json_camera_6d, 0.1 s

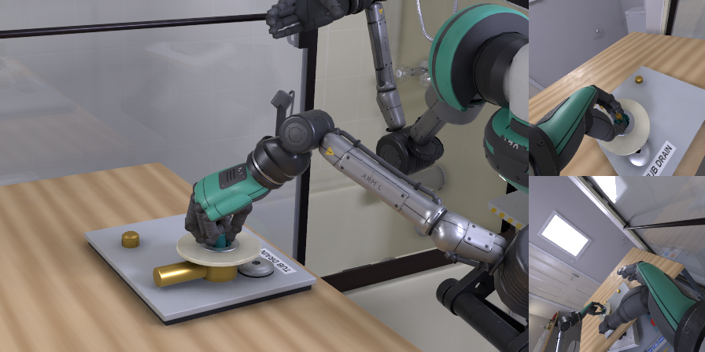R 71 -286 1553, -17 46 -87, -98 1 19, 96, tips 15 -12 123, 21 106 124, 4 106 125, -13 107 122, -28 104 102. L -65 80 1239, -7 75 66, 99 -1 12, 12, tips 15 -31 125, 23 -60 125, 6 -58 125, -10 -42 58, -22 -41 53. Camera 588, 4 -94 -34
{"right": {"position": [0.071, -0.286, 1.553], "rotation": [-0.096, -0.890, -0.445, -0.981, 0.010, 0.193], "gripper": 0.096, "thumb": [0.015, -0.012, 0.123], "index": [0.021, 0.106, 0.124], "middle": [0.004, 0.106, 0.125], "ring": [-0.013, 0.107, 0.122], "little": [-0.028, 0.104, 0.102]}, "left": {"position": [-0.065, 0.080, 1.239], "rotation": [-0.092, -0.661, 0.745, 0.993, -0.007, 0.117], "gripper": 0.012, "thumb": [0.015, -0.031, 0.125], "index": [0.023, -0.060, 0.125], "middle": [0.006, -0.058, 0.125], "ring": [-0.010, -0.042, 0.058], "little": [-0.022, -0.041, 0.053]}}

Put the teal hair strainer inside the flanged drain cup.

{"right": {"position": [0.070, -0.286, 1.553], "rotation": [-0.096, -0.890, -0.445, -0.981, 0.010, 0.193], "gripper": 0.096, "thumb": [0.015, -0.012, 0.123], "index": [0.021, 0.106, 0.124], "middle": [0.004, 0.106, 0.125], "ring": [-0.013, 0.107, 0.122], "little": [-0.028, 0.104, 0.102]}, "left": {"position": [-0.065, 0.082, 1.240], "rotation": [-0.094, -0.660, 0.746, 0.993, -0.010, 0.116], "gripper": 0.000, "thumb": [0.015, -0.036, 0.124], "index": [0.023, -0.057, 0.124], "middle": [0.006, -0.056, 0.125], "ring": [-0.011, -0.043, 0.057], "little": [-0.022, -0.041, 0.052]}}
